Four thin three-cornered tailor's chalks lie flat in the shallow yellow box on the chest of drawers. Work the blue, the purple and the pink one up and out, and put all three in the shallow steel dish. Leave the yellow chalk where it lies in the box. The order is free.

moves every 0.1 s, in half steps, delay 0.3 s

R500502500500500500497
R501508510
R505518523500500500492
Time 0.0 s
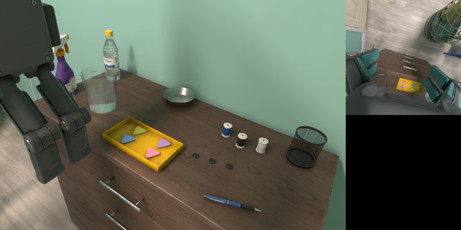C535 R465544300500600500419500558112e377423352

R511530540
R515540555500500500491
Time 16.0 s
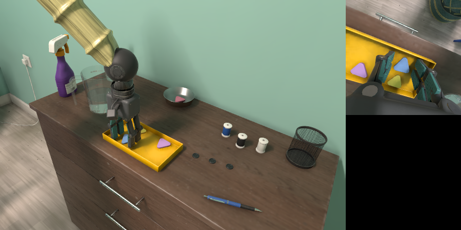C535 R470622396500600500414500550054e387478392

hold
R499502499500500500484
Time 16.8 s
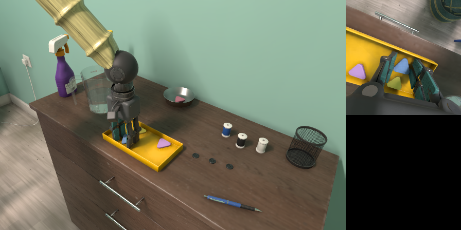C535 R470623396500600500414500550042e388478391

R500460500
R500456500e483470494
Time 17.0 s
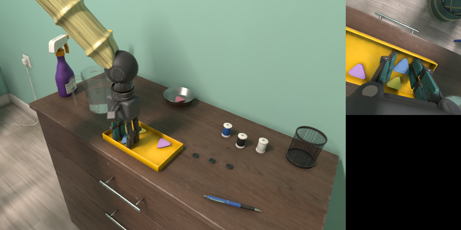C535 R470623396500600500414500550042e388478391

R499472501e490480496
Re496492499
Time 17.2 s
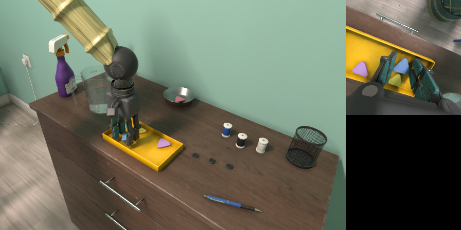C535 R470620396500600500414500551042e387477391

R500504500
hold
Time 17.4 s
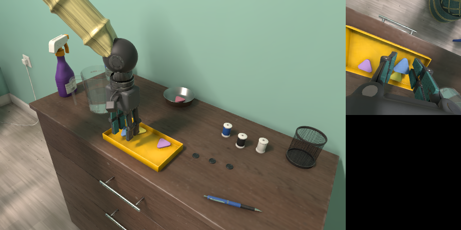C535 R470614396500600501414500551042e385473390

R501498501
R508490514
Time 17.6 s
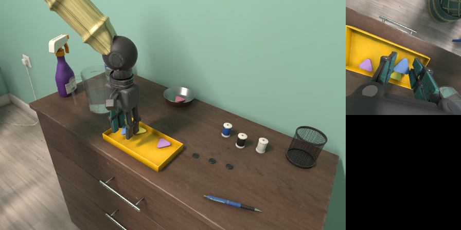C535 R470614396500600500414500551042e385473390

R518482530501500499500
R529480547501500496500
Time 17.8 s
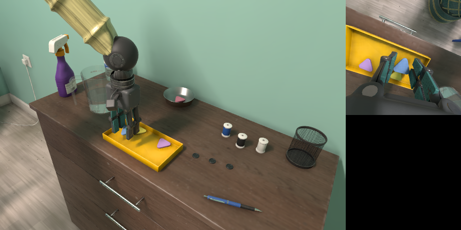C535 R471615396500600500414500551042e385473390

R536482560503502497500e503516506
R544488571504502496500e514526506
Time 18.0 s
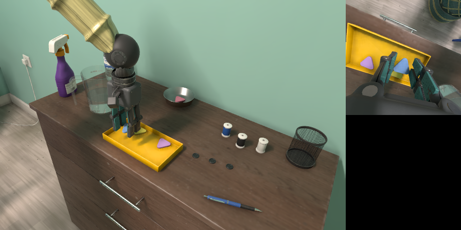C535 R472613399500600500414500550042e385473391

R550496577504502496500e518536507
R553502580504502496500e524544507
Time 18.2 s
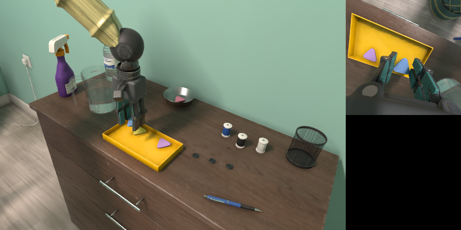C535 R475610404501600501414500551042e384474392

R553502580504502496500e527546505
R551502581506502494500e528548503
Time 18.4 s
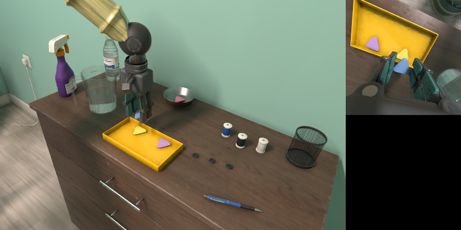C535 R482609414502600502414501552042e386480393

R551502581507504496500
R551502581507504496500
